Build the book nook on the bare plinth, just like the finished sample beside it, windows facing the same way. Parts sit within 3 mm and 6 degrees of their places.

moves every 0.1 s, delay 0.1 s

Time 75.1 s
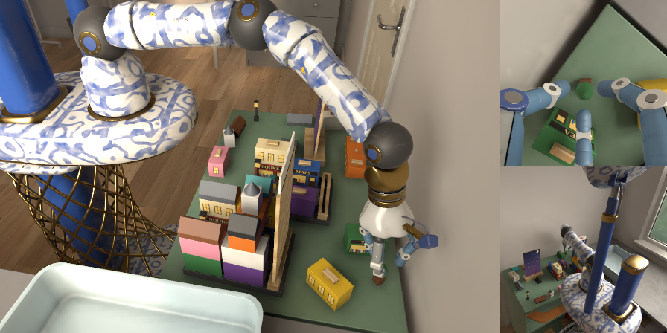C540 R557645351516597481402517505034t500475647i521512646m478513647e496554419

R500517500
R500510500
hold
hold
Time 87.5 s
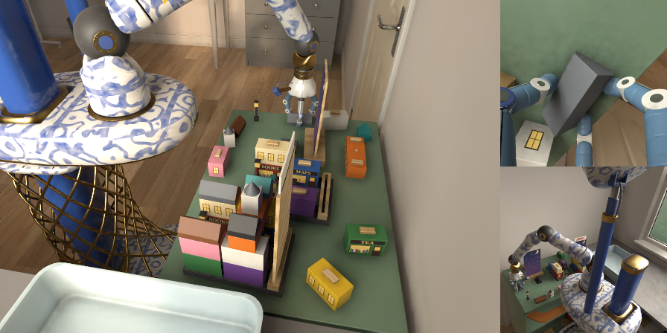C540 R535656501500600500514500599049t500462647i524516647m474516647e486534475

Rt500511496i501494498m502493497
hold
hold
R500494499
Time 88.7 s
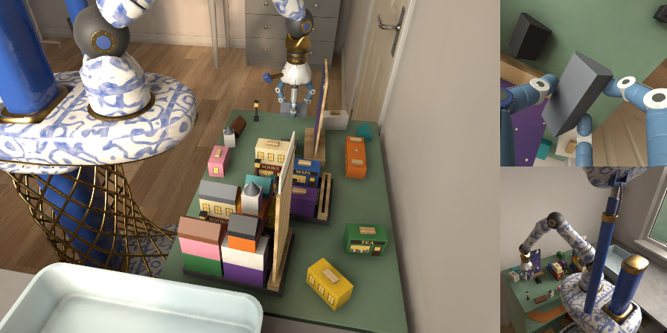C540 R525634481501600500517500599049t500463646i525516646m475516646e476509462

R483476455499502501500
R483477454500502501500
R483479453500502501500
R484481452499502501500
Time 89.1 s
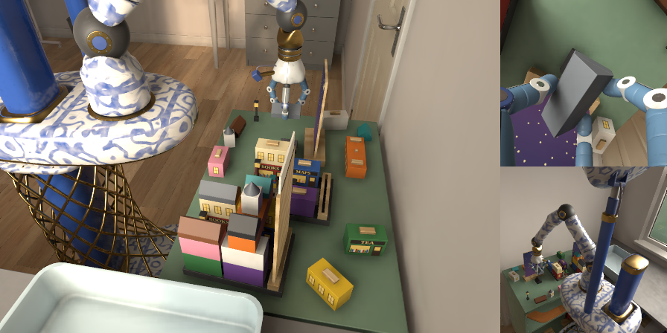C540 R518625462501600500520500598049t500463646i525516646m475516646e467498450

R485482451499502501500
R485485450500502500500
R486488451500502500500
R488493457499502501500
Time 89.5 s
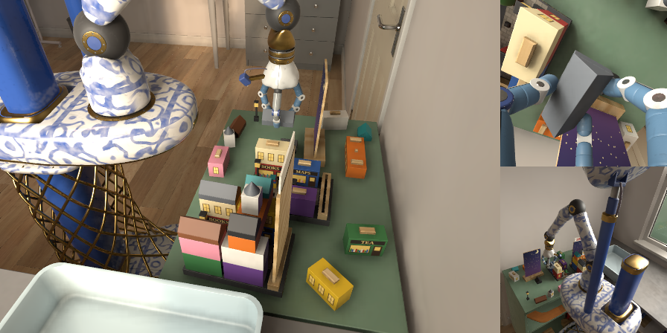C540 R510618439501600500523500597049t500463646i525516646m475516646e459492440

R491499465499502501500
R495505477
R498507488
R499505496
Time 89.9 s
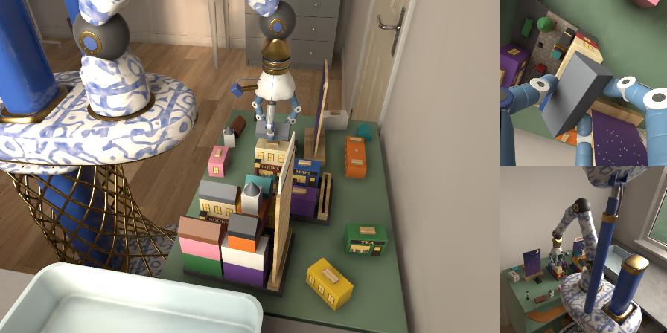C540 R508619430500600500525500597049t500463646i525516646m475516646e458492435

hold
hold
hold
R500505500500500501500
R500510500501500502500
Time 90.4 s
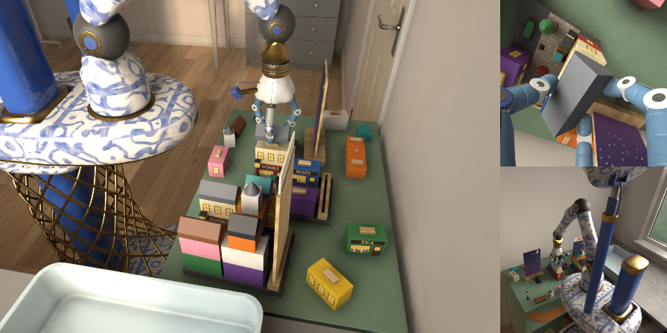C540 R508620430500600499525500597049t500463646i525516646m475516646e459493435

R501511500
R501509500
R500507500
R500506500
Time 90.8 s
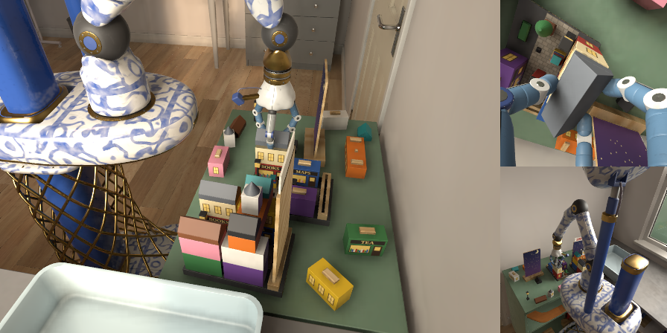C540 R508625430498600500525500597049t500463646i525516646m475516646e463495434

hold
hold
hold
Rt500501500i501500500m499500500
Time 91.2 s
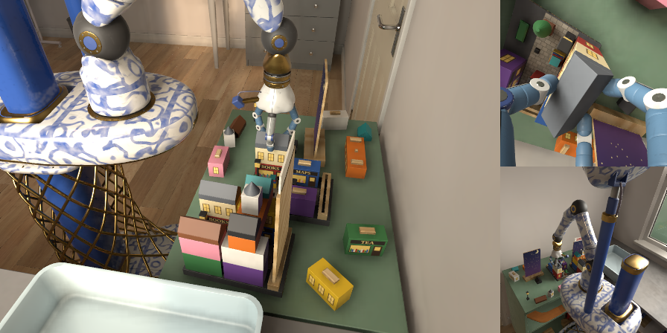C540 R508626430499600500525500597050t500462646i525516646m475517646e463495434

Rt500501500i500500501m501500500
Rt500499500i501500500m499500500
Rt500499500i502500500m498500500
Rt500498500i503501500m497500500
Rt500498500i503501500m497501500
Rt500491500i511505500m489505500
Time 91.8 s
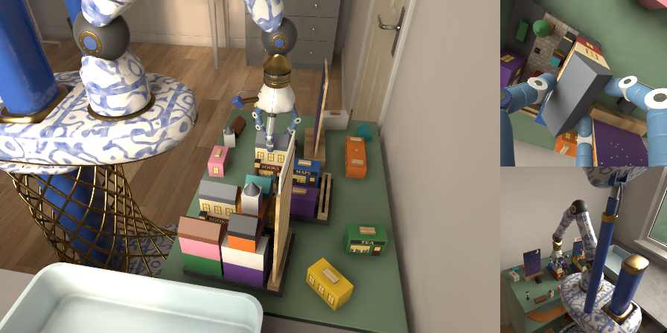C540 R508626430499600500525500597055t500459646i528518646m472517646e463495434

Ri512506500m488506500
Rt500495500
Rt500501500m495502500
Rm498501501
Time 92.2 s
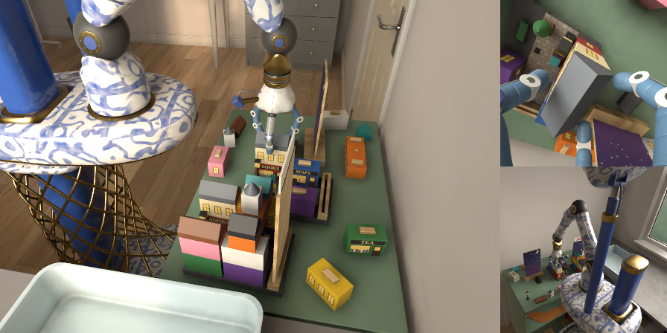C540 R508626430499600500525500597076t500452646i538523646m462523646e463495434

Rt500501500
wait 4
R500494500t500506500i496497501m505497500
R500488501t500511500i491494501m510494500
R499481504500497500500t500512500i490494500m510494500
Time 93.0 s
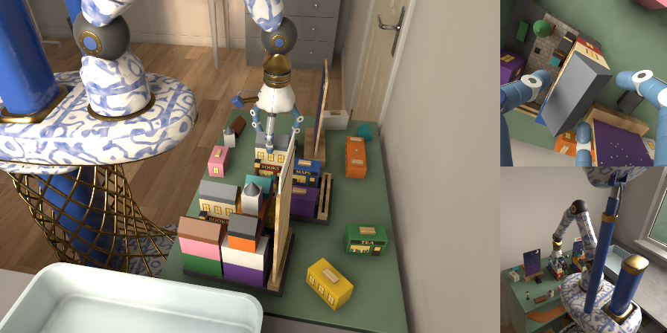C540 R508623430499600500525500597067t500459647i536521647m464521647e462494434

R499477509500493500500t500512500i489494500m511494500
R498477522500485501500t500512500i489494500m511494500
R496482537500475502500t500506500i495497500m505497500
R494490548500468502500t500505498i493496497m507495497e493496517
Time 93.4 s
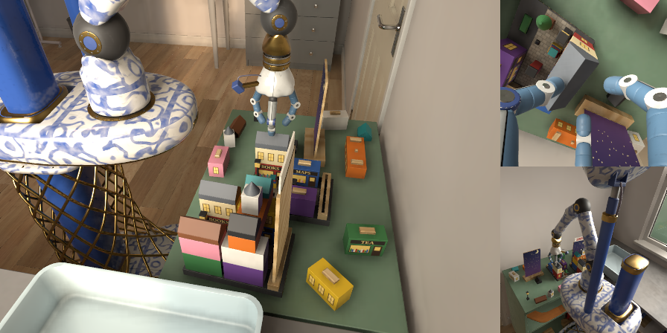C540 R507615437498600500509500600041t500472647i525515647m475515647e455490438

R493497553500464501500t500502500i498498500m502498500
R493502554500463501500t500502499i497498499m503498499
R493506554500463502500t500507498i491494497m509495497
R494510554500463502500t500501501i500500501m501500501
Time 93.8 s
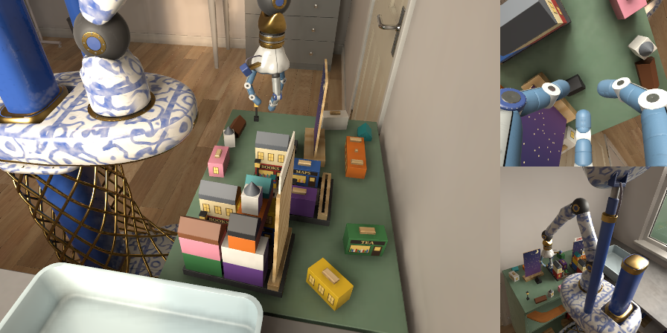C540 R505614459497600497457501590032t500476646i521512646m479512646e457491445

R493512554500464501500t500501500i498499500m502499500
R493514553500465501500t500507498i491495496m509495496
R493517552499465501500t500499501i501501501m498501501
R494522550499466500500
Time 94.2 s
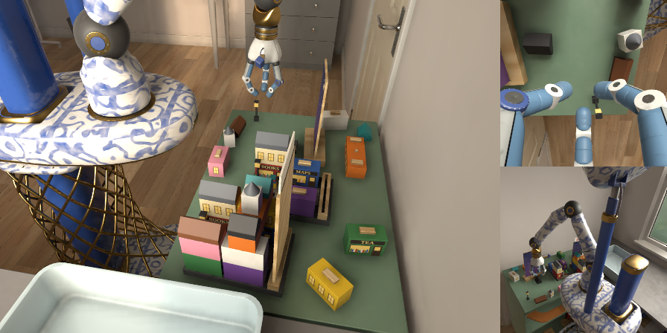C540 R503620482496600494417500555018t500481644i514508643m486508644e464497455

R494525547500468500500
R495526538500474500500
R496526528500481500500
R498521516500489499500
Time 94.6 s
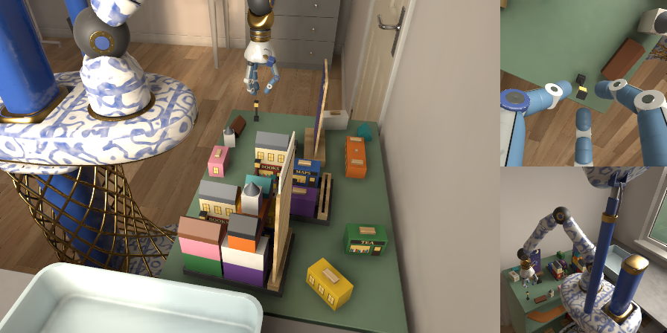C540 R501632502499600491401500513030t500477647i519511646m480511647e472506466

R499515507500495499500
R500507502
R500502500501500500500
hold
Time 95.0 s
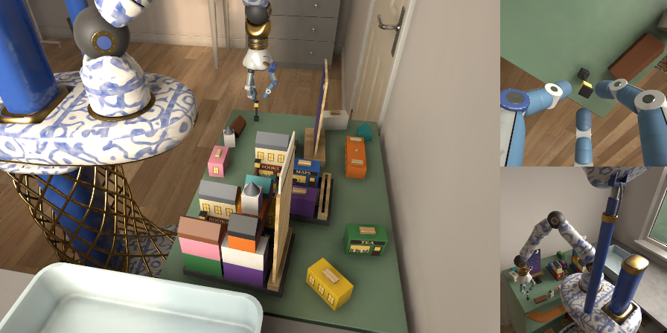C540 R501636504500600491400500508030t500477647i519511646m480511647e473509468

hold
R500505500
R500511500
R500515500
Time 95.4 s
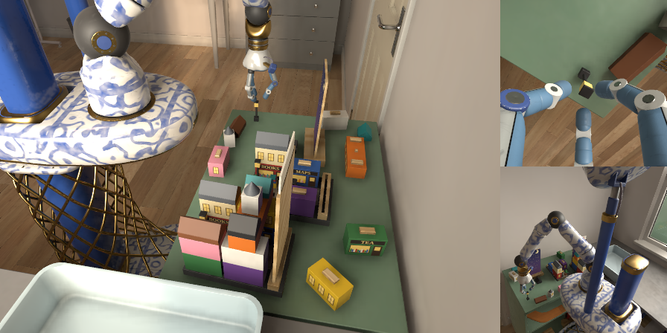C540 R500638504500600491400500508030t500477647i519511646m480511647e474511469

R500515499
R500512500
R500508500
hold
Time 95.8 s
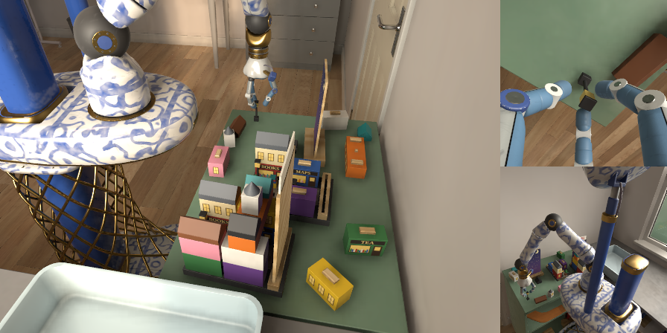C540 R500644504500600491400500508030t500477647i519511646m480511647e476514471

hold
hold
Rt500506502i495497501m505497501
hold
Rt500506501i495497500m505497500
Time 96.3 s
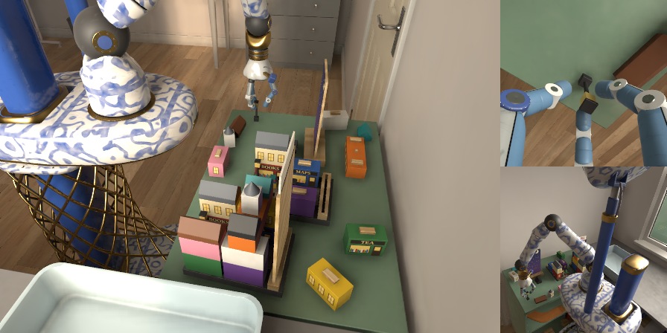C540 R501644504500600491400500508023t500481648i517510647m483510648e476514471

Rt500509499i495497499m505497499
Rt500510498
hold
Ri497498499m504499499
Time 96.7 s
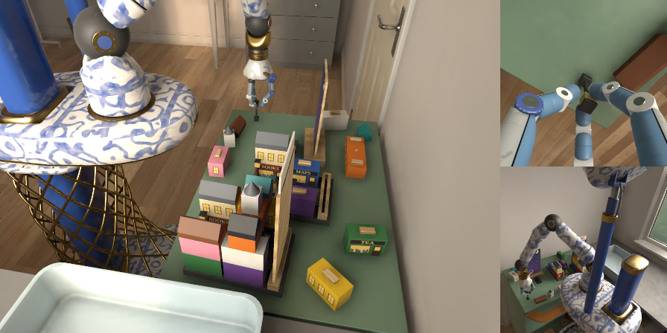C540 R501644504500600491400500508011t500490647i513507647m486507647e476514471

Ri495498499m505498498
Rt500502499i494498499m507498498
Rt500503498i493498497m508497497
Ri493498497m509497497
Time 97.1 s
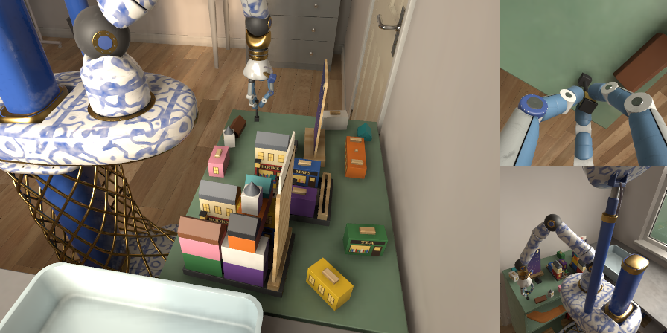C540 R501644504500600491400500508009t500491647i513507648m487507647e476514471

Rt500504498i493498496m509497496
R500499500
R500494500e496495501
R500487498500501500500
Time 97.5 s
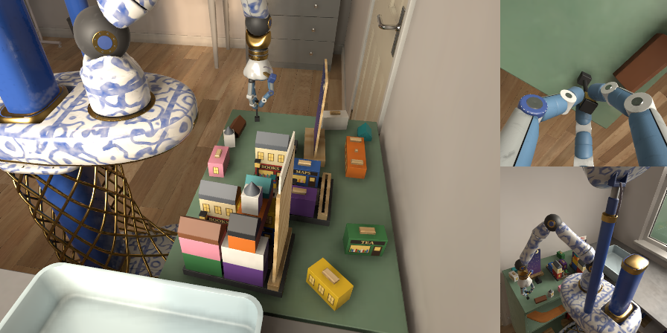C540 R501643504500600491400500508008t500492646i513507647m488507647e476513471

R500475492500504500500
R501466484500508500500
R503460474500513500500
R503460467500517501500
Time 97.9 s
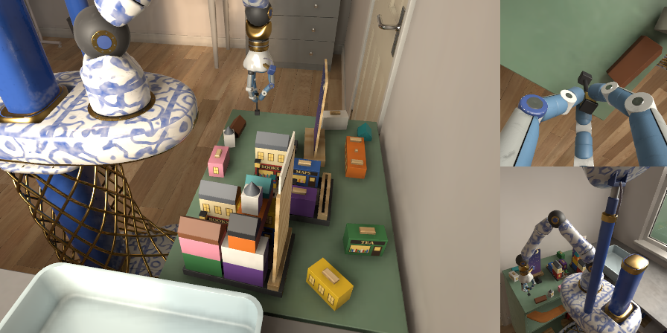C540 R501630498499600492402501519008t500492646i513507647m488507647e470503463

R504462462499520501500
R504464459499522501500
R504467457499523500500
R504469455500523500500
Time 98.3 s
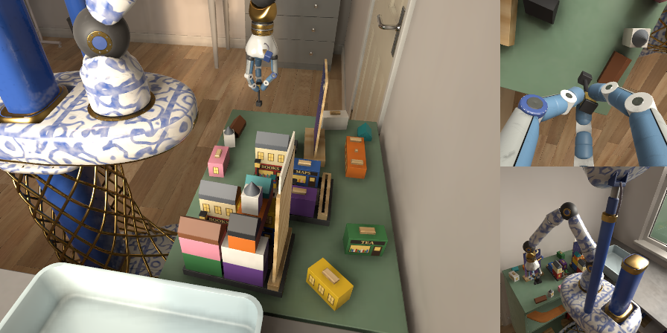C540 R502614480497600492413501549008t500492646i513507647m488507647e459493451

R504472454500524501500
R505474452499525501500
R505477450499526501500
R504480450499526500500
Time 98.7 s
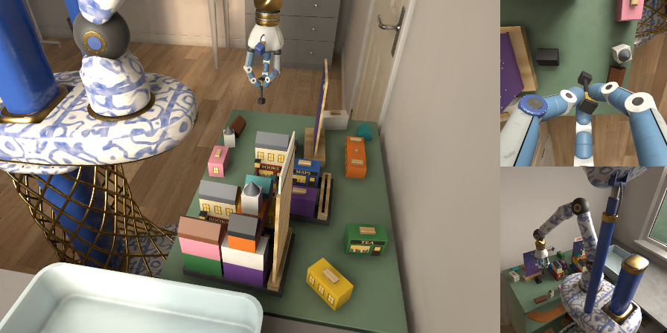C540 R503603460494600495436500577008t500492646i513507647m488507647e449487443

R504484449499526500500
R505488448500527501500
R505494447500527501500
R505500446499528500500
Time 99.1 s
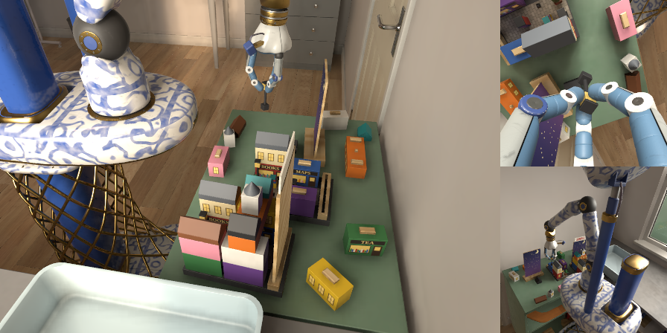C540 R505598438492600498471500596008t500492646i513507647m488507647e445485437

R505509448499527500500
R505519450499526500500
R504530456499522500500
R503538465499518500500
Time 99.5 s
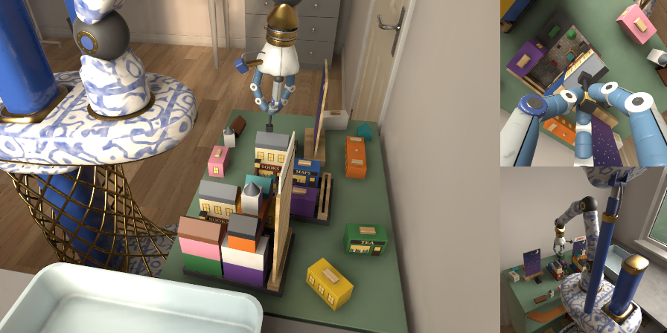C540 R506603419491600500505500600008t500492646i513507647m488507647e452489430

R502545474499514500500
R502548482499509499500e531522488
R501545490500505499500e528522491
R500538496500503499500
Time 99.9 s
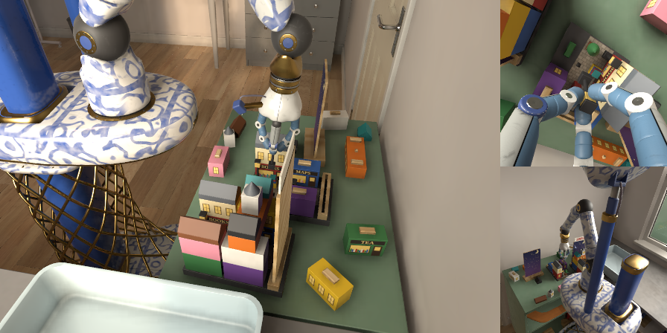C540 R507625408491600502524500597008t500492646i513507647m488507647e465498424

R500527498
R500517499
R500507500
R500502501
